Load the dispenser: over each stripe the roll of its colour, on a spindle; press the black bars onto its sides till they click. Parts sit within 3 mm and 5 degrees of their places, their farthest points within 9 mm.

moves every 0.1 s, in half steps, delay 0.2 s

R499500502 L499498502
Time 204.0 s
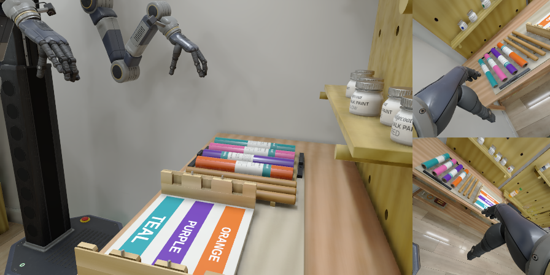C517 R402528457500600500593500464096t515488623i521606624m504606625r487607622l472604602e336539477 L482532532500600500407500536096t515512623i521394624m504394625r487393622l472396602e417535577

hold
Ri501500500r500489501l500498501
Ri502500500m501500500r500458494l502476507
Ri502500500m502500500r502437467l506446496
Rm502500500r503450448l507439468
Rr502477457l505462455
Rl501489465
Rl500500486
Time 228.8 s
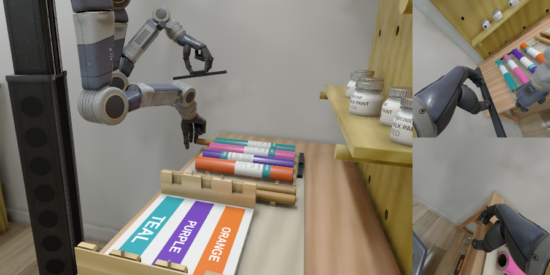C517 R489595526501600504529496596050t515514625i524579625m506579625r490540566l478539560e437543435 L493530547517598496404518523042t515481624i524425626m507425625r490457555l478458550e415543537

R532498488
R519498493
R515498495
hold
R500496497
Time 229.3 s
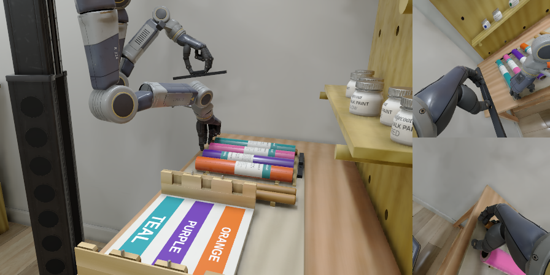C517 R500595523501600503529496596050t515514625i524579625m506579625r490540566l478539560e443542438 L493530547517598496404518523042t515481624i524425626m507425625r490457555l478458550e415543537

R496484499
R494470500
R496448502
R504432501
R532444496
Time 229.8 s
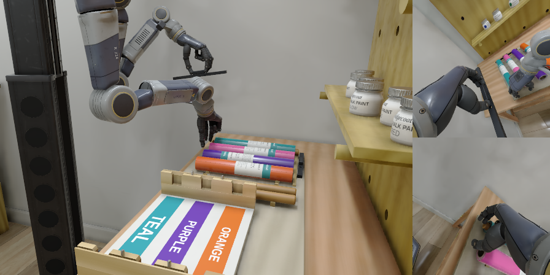C517 R500588523502600504529496596050t515514625i524579625m506579625r490540566l478539560e443542438 L493530547517598496404518523042t515481624i524425626m507425625r490457555l478458550e415543537

R563468492
R583488490
R593498488
R594500487
R594498487
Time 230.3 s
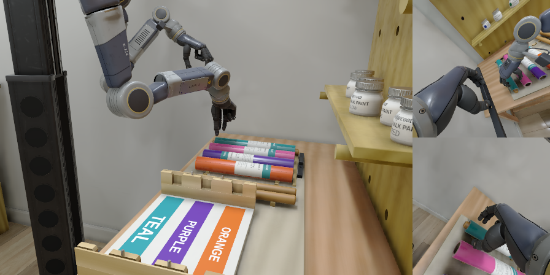C517 R518581521501600503529497596050t515514625i524579625m506579625r490540566l478539560e456539442 L493530547517598496404518522042t515481624i524425626m507425625r490457555l478458550e415543537

R591498487
R584500489
R563500492
R539498495
R517498496
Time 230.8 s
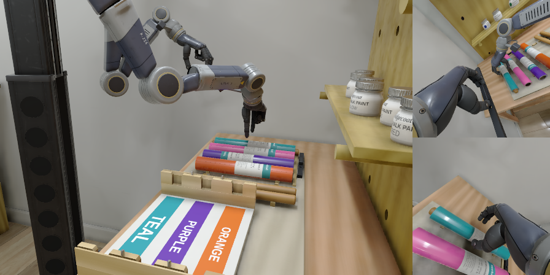C517 R542581518501600503529496596050t515514625i524579625m506579625r490540566l478539560e473531447 L493530547517598496404518522042t515481624i524425626m507425625r490457555l478458550e415543537

Lt501481496
hold
hold
hold
R498516499
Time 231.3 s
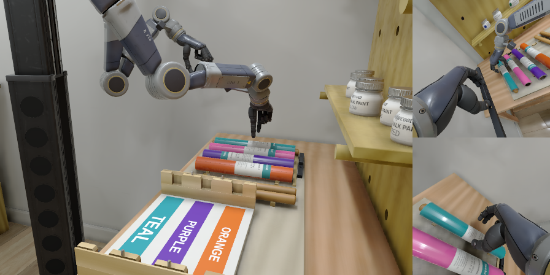C517 R544581518501600503529496596050t515514625i524579625m506579625r490540566l478539560e475530448 L493530547517598496404518522042t515481624i524425626m507425625r490457555l478458550e415543537

R497534497
R497546497
R500550497
R500540497
R498528499500500500500
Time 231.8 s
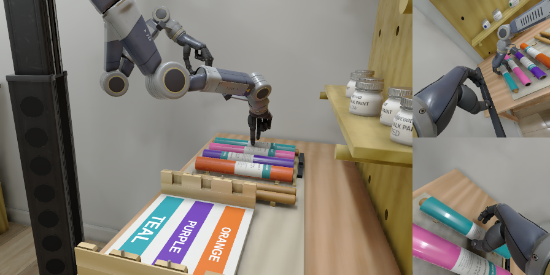C517 R544589517501600503529496596050t515514625i524579625m506579625r490540566l478539560e475530448 L493530547517598496404518523042t515481624i524425626m507425625r490457555l478458550e415543537

R497514500
hold
hold
Rt500505500i499496500m500496500
Ri499495500m500495500
Rt500505500i500495500m500495500
